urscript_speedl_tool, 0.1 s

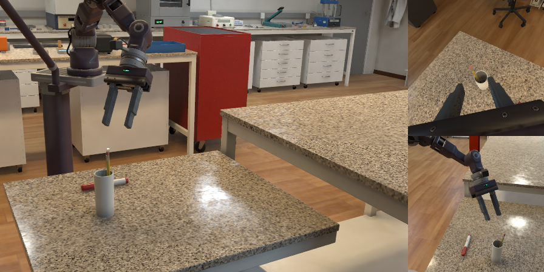R -204 325 1114, -16 80 -57, -96 1 27, 49. Camera 552, 1 30 95, 100 -4 0

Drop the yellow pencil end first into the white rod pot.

speedl(in_tool([0.008, 0.007, -0.115, 0.02, 0.03, 0.00]), a=5)
rq_move(70)
